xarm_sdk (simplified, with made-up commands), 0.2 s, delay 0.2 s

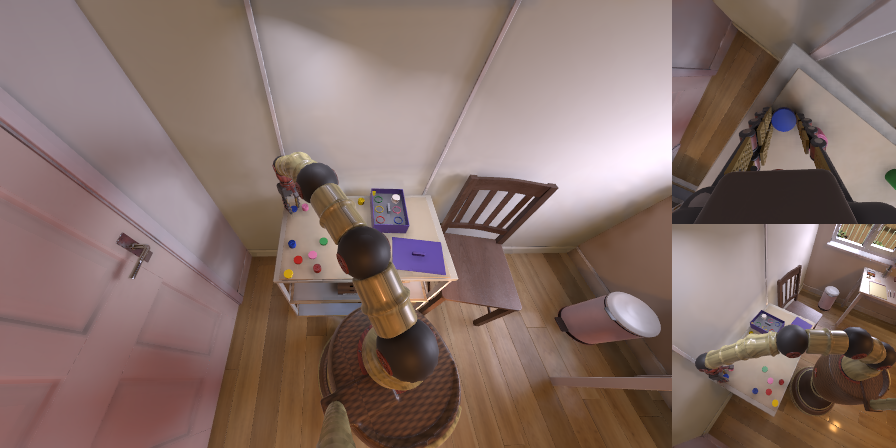R 810 86 31, 0 0 -100, 29 -96 0, 38. Base. Camera 48 165 950, 52 -22 -83, -38 -92 0
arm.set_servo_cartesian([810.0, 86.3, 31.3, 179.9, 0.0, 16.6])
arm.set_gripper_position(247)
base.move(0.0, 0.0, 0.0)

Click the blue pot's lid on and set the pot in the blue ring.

arm.set_servo_cartesian([809.8, 85.6, 36.1, 180.0, 0.0, 16.6])
arm.set_gripper_position(189)
base.move(0.2, 0.0, 0.0)
